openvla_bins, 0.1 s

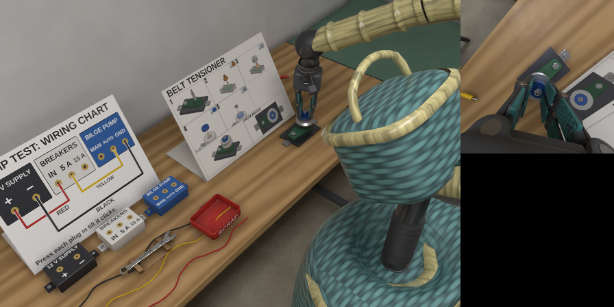R 240 -142 1494, 6 73 68, -97 -12 21, 24. Base. Camera 1874, -6 -73 -69

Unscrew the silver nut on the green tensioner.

128 128 128 130 152 150 55 128 128 128
